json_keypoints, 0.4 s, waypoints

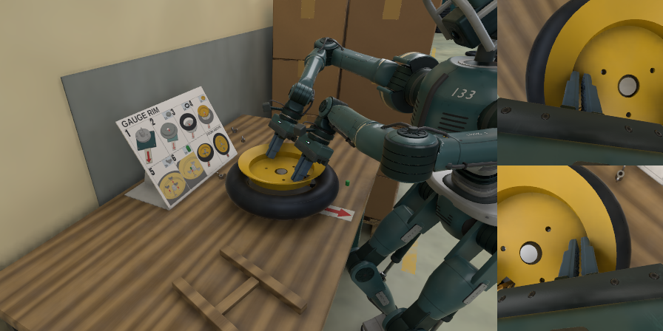R 485 -242 117, 47 8 -88, 18 -98 1, 6. L 457 -74 118, 46 6 -88, 13 -99 0, 6. Base. Camera 744 657 584, -18 -86 -48, -98 21 -2
{"right": {"points": [429.0, -250.9, 222.3, 483.0, -229.3, 116.6, 487.7, -254.5, 116.9]}, "left": {"points": [401.3, -81.1, 223.9, 458.6, -86.5, 117.8, 455.3, -61.0, 117.9]}, "base": [0.0, 0.0, 0.000]}

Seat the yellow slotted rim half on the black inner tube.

{"right": {"points": [433.5, -260.6, 221.1, 488.5, -241.5, 114.8, 493.3, -274.1, 116.6]}, "left": {"points": [404.4, -74.0, 220.4, 461.8, -77.5, 113.8, 456.7, -44.0, 115.3]}, "base": [0.5, 0.8, 0.000]}
